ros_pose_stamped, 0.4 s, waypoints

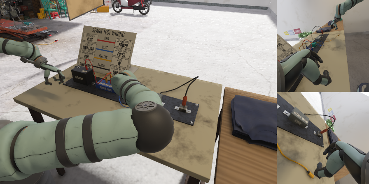R 555 -310 99, -3 -21 -98, 90 -43 7, 17, tips 13 19 91, 14 60 91, 5 36 62. L 421 166 122, -32 -41 -86, -78 62 -1, 16, tips 14 -19 91, 14 -60 92, 5 -37 62. Base. Camera 101 -575 572, 66 49 -57, 60 -80 1
right_pose: {position: {x: 0.5550, y: -0.3096, z: 0.0987}, orientation: {x: 0.842, y: 0.529, z: -0.069, w: 0.082}}
right_gripper: {position: 0.0170}
right_thumb: {thumb_x: 0.0135, thumb_y: 0.0185, thumb_z: 0.0908}
right_index: {index_x: 0.0139, index_y: 0.0600, index_z: 0.0914}
right_middle: {middle_x: 0.0054, middle_y: 0.0364, middle_z: 0.0623}
left_pose: {position: {x: 0.4213, y: 0.1662, z: 0.1217}, orientation: {x: 0.419, y: -0.867, z: 0.119, w: 0.241}}
left_gripper: {position: 0.0164}
left_thumb: {thumb_x: 0.0137, thumb_y: -0.0195, thumb_z: 0.0909}
left_index: {index_x: 0.0138, index_y: -0.0601, index_z: 0.0917}
left_middle: {middle_x: 0.0051, middle_y: -0.0368, middle_z: 0.0622}
base: {forward: 0.0000, left: 0.0000, turn_left: 0.000}

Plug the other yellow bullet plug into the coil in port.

right_pose: {position: {x: 0.5276, y: -0.3614, z: 0.0985}, orientation: {x: 0.812, y: 0.522, z: -0.219, w: 0.139}}
right_thumb: {thumb_x: 0.0135, thumb_y: 0.0186, thumb_z: 0.0912}
right_index: {index_x: 0.0141, index_y: 0.0603, index_z: 0.0915}
right_middle: {middle_x: 0.0054, middle_y: 0.0364, middle_z: 0.0624}
left_pose: {position: {x: 0.4212, y: 0.1662, z: 0.1212}, orientation: {x: 0.418, y: -0.867, z: 0.119, w: 0.242}}
left_gripper: {position: 0.0168}
left_thumb: {thumb_x: 0.0136, thumb_y: -0.0195, thumb_z: 0.0909}
left_index: {index_x: 0.0137, index_y: -0.0600, index_z: 0.0918}
left_middle: {middle_x: 0.0051, middle_y: -0.0363, middle_z: 0.0626}
base: {forward: 0.0000, left: -0.0001, turn_left: 0.000}
